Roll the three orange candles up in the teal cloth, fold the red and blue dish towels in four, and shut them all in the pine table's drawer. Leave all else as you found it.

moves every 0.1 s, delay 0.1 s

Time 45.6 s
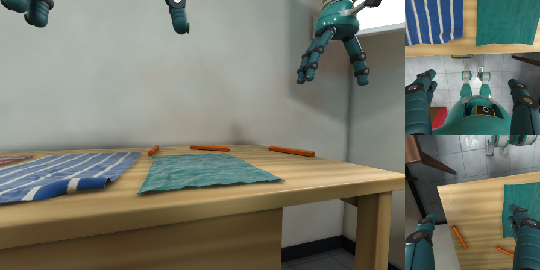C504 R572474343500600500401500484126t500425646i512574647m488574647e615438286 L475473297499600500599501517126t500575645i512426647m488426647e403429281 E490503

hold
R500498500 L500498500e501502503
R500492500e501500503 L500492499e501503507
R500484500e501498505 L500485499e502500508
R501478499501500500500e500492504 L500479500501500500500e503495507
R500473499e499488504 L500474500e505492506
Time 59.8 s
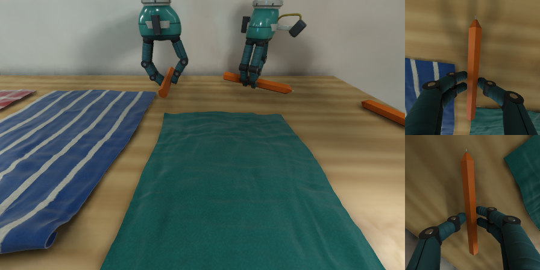C539 R530536354500600500447500415016t500481645i512514646m488514646e580470298 L475537354500600501599500511016t500516645i512483647m488483646e422468300 E500538

R471492465499487500500 L490493480499476500500
R470496464499486500500e498495501 L490497479499476500500
R470497463499485501500 L490497479499476500500
R471497463499485501500 L490498480499475500500
R471496464500486500500 L491497480499475500500
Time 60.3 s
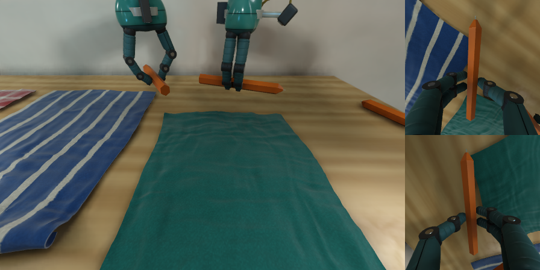C539 R514532335499600499471499404016t500481645i512514646m488514646e579468299 L470533343500600501585499553016t500516645i512483647m488483646e410465296 E500538

R471497466500486500500 L491498480499476500500
R473498468499487500500 L490498480499476500500
R480498476499490500500 L490498480499476500500
R487498484499494501500 L491497480499475500500
R493499492499497501500 L492497480499475500500t500489496i500505499m500511497
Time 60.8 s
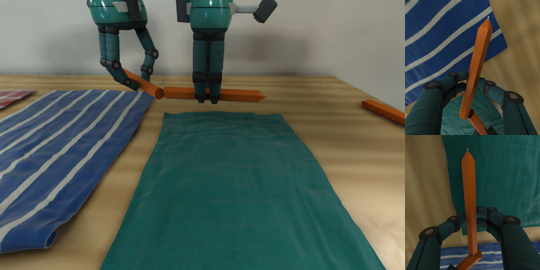C539 R501531320500600499492499400016t500481645i512514646m488514646e574468300 L465532333500600500557500582015t500516645i512486646m488482647e402464293 E500538

L493497480500476499500
R498500500 L494498481500476499500i500503499m500513496
L494498482499478499500
L496498486499483499500
L498498492499489500500
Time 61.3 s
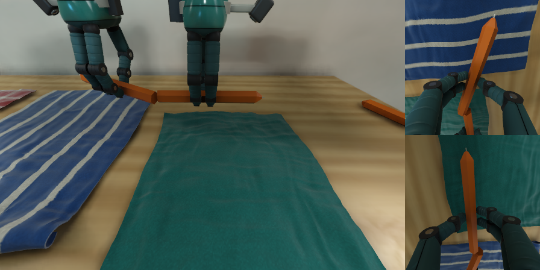C539 R500531317500600499495499400016t500481645i512514646m488514646e573468300 L460531323500600500516500599015t500516645i512486646m488481647e394463288 E500538

L500499496499494500500
L501500499
hold
hold
B499500500
B491496500
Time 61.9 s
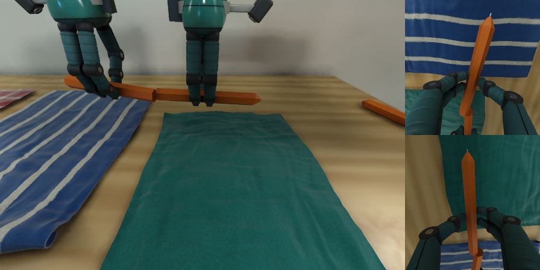C539 R500531317499600499495499400016t500481645i512514647m488514646e573468300 L459530320500600500505500600015t500516645i512485646m488482647e393462287 E500538

B478489500
Ri500491496m500492497 B465482500
L504497497501501500500 B458479501
B459480501
B468484500
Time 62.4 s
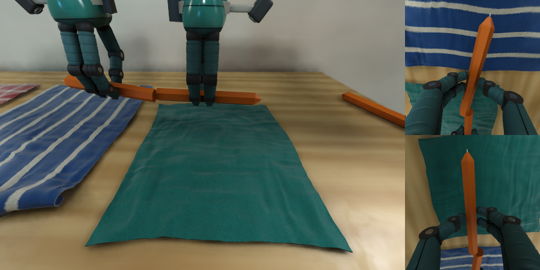C538 R500530318499600499495499400016t500481645i512514646m488514646e573468299 L459530320500600500506500600015t500516645i512485646m488482647e393462285 E500538

B483491500
L500502503
hold
hold
hold
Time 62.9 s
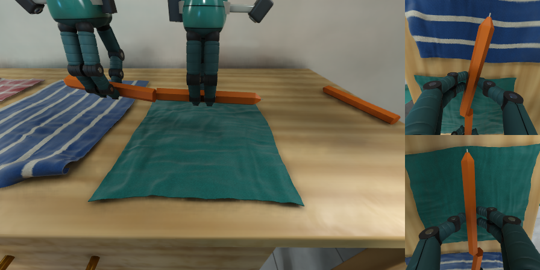C539 R500531317499600499495498400016t500481645i512514646m488514646e573468300 L459530320500600500506500600015t500516645i512485646m488482647e393462287 E500538

hold
hold
hold
R500505495 L500500500
R500511489
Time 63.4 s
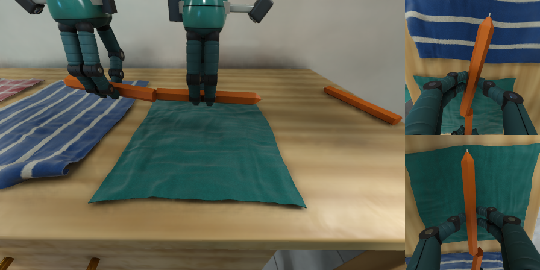C539 R500531318499600498495498400016t500481645i512514646m488514646e573468300 L459530320500600500506500600015t500516645i512485646m488482647e393462287 E500538

R500518484
R500523481501500499500
R500523484
R500520490
R500514496
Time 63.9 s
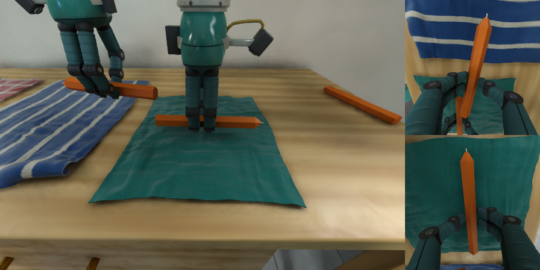C539 R500541309500600500495500400016t500481645i512514646m488514646e573474299 L459530320500600500506500600015t500516645i512485646m488482647e393462287 E500538

R500508499
hold
R500501500
hold
hold
R501499500t500505499i500496499m500496499
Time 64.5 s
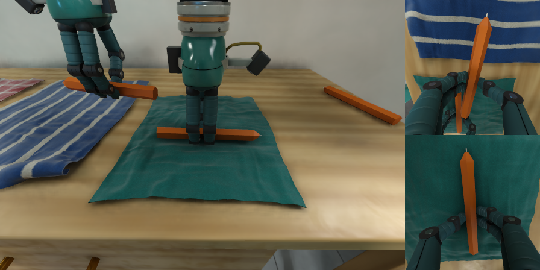C539 R500545309500600500495500400016t500481645i512514646m488514646e573476299 L459530320500600500506500600015t500516645i512485646m488482647e392462287 E500538

R501498500t500499500i500499500m500499500
R500497500t500499500i500502500m500502500
R500496500t500498500i500503500m500503500 Li500504499m500512495
R502490501500501500500t500497500i500504500m500504500
R505484502500502500500t500495500i500508500m500508500
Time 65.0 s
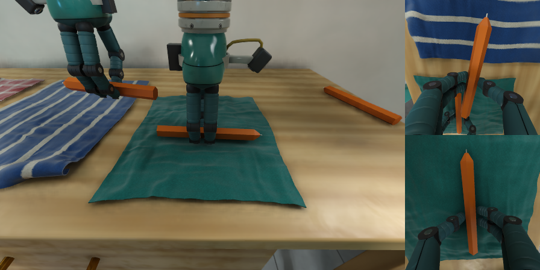C539 R500543309500600500495500400020t500479646i512516646m488516646e573475299 L459530320500600500506500600015t500516645i512485646m488483647e392462287 E500538

R515483505500506500500t500497499
R527486509500510500500
R538491513500515500500i500503500
R545495516500517500500m500501500 L501500500
R548497517500518500500 L507501500
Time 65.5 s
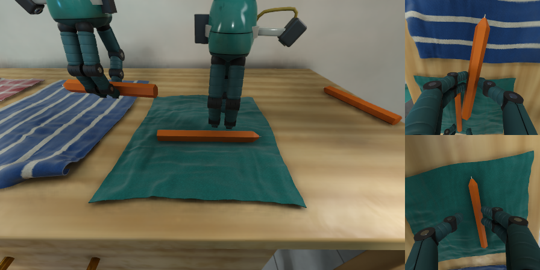C539 R511536313500600500480500402032t500475645i512523646m488523646e584471297 L459530320500600500506500600015t500516645i512485646m488483646e392462287 E500538

R548497517500519500500m500501500 L516502500
R548497517500519500500e533490483 L528504499
R548497517500519499500 L539505498
R548497517500519499500 L546506498
R548497517500518500500 L548507499
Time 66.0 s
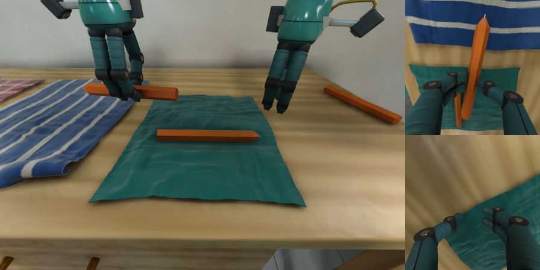C539 R537534322500600500447500415033t500475645i512524646m488524646e603466288 L471532320500600500506500600015t500516645i512485646m488483646e401465292 E500538

R548498518500518500500 L547509498500499500500
R548497518500519500500 L544511498
R548497517500519500500 L537517499
R548497517500518500500 L529521499
R548499517500518499500 L519521499
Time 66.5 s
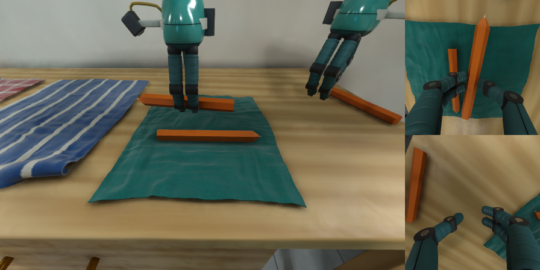C539 R566532332499600500419499442033t500475645i512524646m488525646e617463276 L496539319500600500505500600014t500516645i512485646m488483646e425472300 E500538

R547500517500518499500 L510518500
R545503516500518499500 L503513500
R541506515500516500500e504498495 L500508500
R532506511501512500500 L500504500
R521504508501508500500
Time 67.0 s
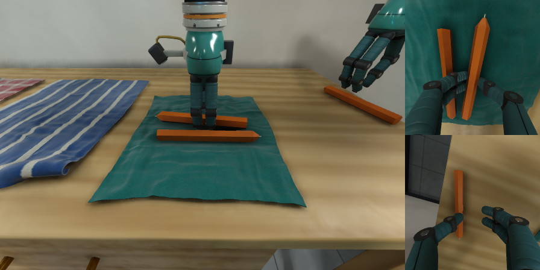C539 R588533340499600500405499468033t500475645i512524646m488525646e620463273 L500546319500600500505500600014t500516645i512485646m488483646e428476300 E500538

R510503503500504499500
hold
hold
R499500500500500500500
hold
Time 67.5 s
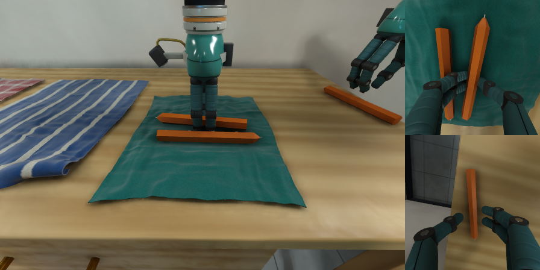C539 R594534342500600500403500475033t500475645i512524646m488525646e620463272 L500547319500600500505500600014t500516645i512485646m488483646e428476300 E500538

hold
L500500500500497500500
L500500500500494501500
L500500500500493501500
L500500500500494500500
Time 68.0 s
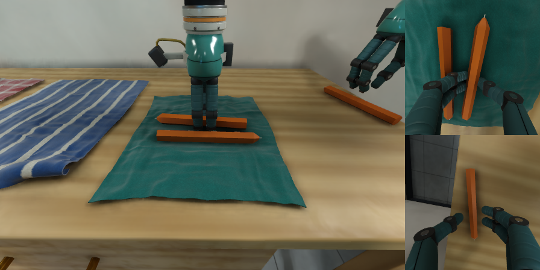C539 R594535342500600500403500475033t500475645i512524646m488525646e620463273 L500547319500600500501500600014t500516645i512485646m488483646e428476300 E500538

L500500500500496500500
hold
hold
R501501500 Li500503500m500510497
R502508499 L500499500t500495498i500501500m500505499
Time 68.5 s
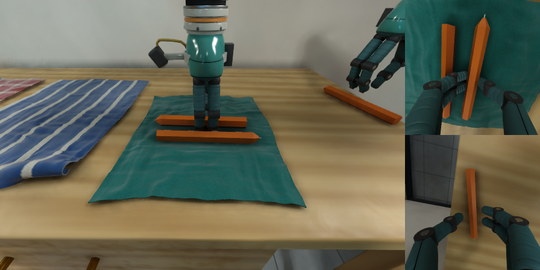C539 R594535342500600500403500475033t500475645i512524646m488525646e620463273 L500547319499600500495500600014t500516645i512485646m488483646e429476300 E500538

R503516498500499500500 L500497500t500501500i500500499m500499500
R502521499 L500495500t500502500i500499500m500499500
R502521499 L499493500t500503500i500497500m500498500
R501516500 L495485500t500503500i500496500m500496500
R500510500 L488478500500501500500t500507500i500493500m500493500
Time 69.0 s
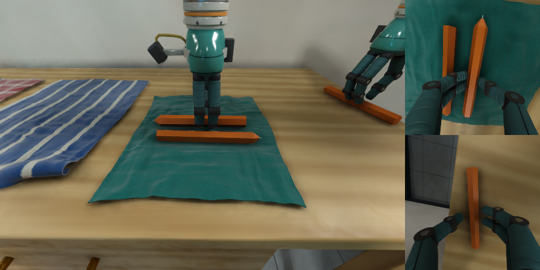C539 R595543341500600500403500474033t500475645i512524646m488525646e620466273 L500545319499600500495500600019t500518646i512483647m488481647e428475300 E500538

L473479501500502500500i500494500m500496500
L458484502500503500500m500497500e460484491
L449487503500504500500t500502500m500499500
L446488503500504500500i500499500
L446490502500504500500i500499500
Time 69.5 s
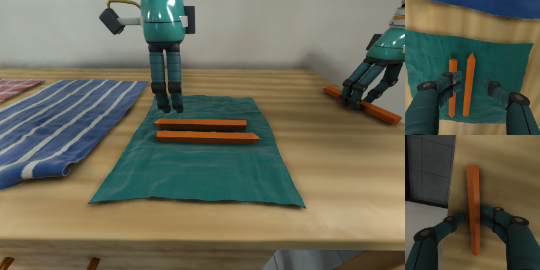C539 R595545341500600500403500474033t500475645i512524646m488525646e620468273 L480535320500600501500499600032t500525646i512476647m488476647e407467295 E500538

L448489502500504500500
L458491502500503500500
L470494502500502500500
L485497501
hold
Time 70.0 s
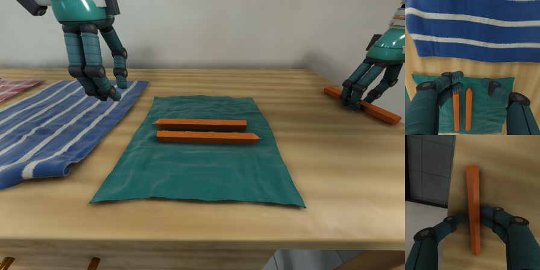C539 R595545341500600500403500474033t500475645i512524646m488525646e620468273 L459531321500600501505499600033t500525646i512476647m488476647e392463286 E500538

L500500500
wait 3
R500501500
hold
R500502500
hold
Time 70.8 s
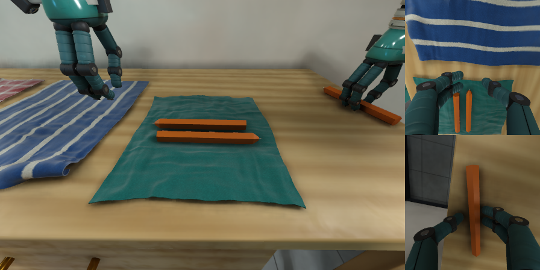C539 R595546341500600500403500474033t500475645i512524646m488524646e620468273 L458530321500600501505499600033t500525646i512476647m488476647e391463286 E500538

hold
Rt500504500i500496500m500496500
hold
Ri500496500m500496500
Rt500504500i500496500m500496500
Ri500496500m500496500
Rt500503500i500496500m500496500
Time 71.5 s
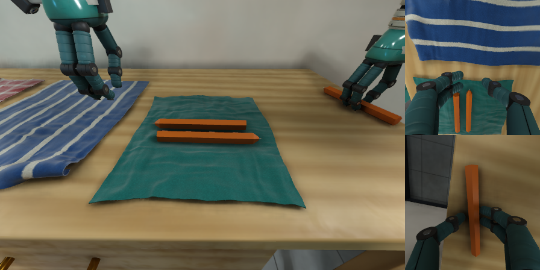C539 R595546341500600500403500474025t500479645i512521646m488520646e620468273 L458530321500600501505499600033t500525646i512476647m488476647e391463286 E500538

Rt500504500i500496500m500496500
Ri500496500m500496500
Rt500499500i500499500m500499500
Rt500503499i500498499m500498499
Rt500507497i500495498m500495498
Rt500511496i500493497m500493497
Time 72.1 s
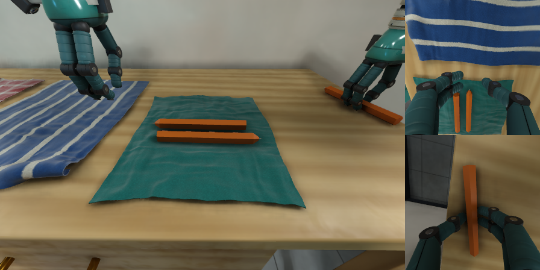C539 R595546341500600500403500474018t500481645i512517646m488517646e620468273 L458530321500600501505499600033t500525646i512476647m488476647e391463286 E500538

Ri500493498
Rt500509497m500493498
hold
hold
R498496499499499500500 L503500500499501500500
R495491499499498500500 L505499500
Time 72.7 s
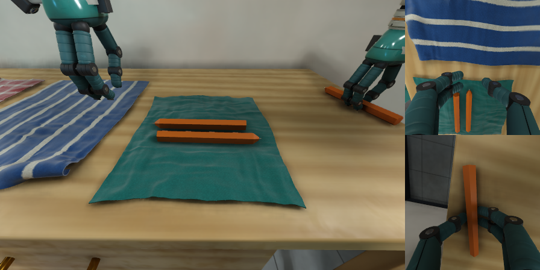C539 R595546341500600500403500474016t500483645i512516646m488516646e620468273 L458530321500600501505499600033t500525646i512476647m488476647e391463286 E500538

R486482499500495500500 L506499500
R476476497501490500500 L506500500
R464476495500486500500
R456481494500482500500
R451488493500479500500
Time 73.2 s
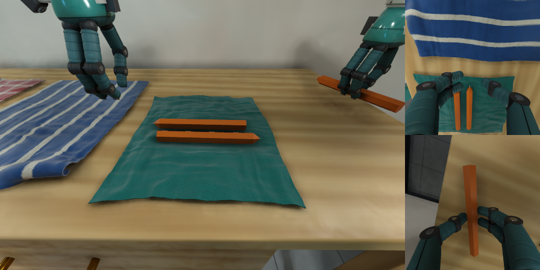C539 R582536339500600500409500458016t500483645i512516646m488516646e617464276 L460530321500600500506500600033t500525646i512476647m488476647e393463287 E500538

R450494493500477501500
R449498492499476501500 L500500500
R448499492499476501500
R448500492500476500500
R448500493500476500500e473502520
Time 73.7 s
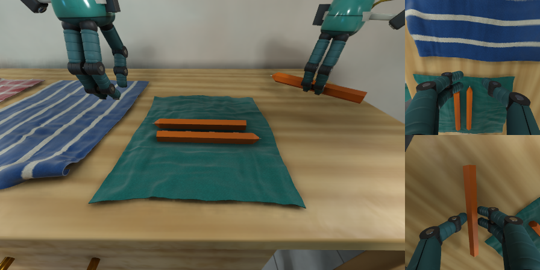C539 R557533336500600499432499426016t500483645i512516646m488516646e610466283 L460530321500600500506500600033t500525646i512476647m488476647e393463287 E500538

R448500492500476501500
R448500493500476501500
R448501493500476500500
R449501493500477500500
R451504492500481501500
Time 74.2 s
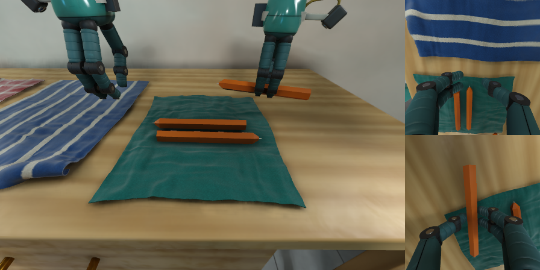C539 R526533331500600499476499403016t500483645i512516646m488516646e589468295 L460530321500600500506500600033t500525646i512476647m488476647e393463287 E500538

R453508493500486501500
R457514493500492500500
R463517494500497500500
R475518496
R486517498
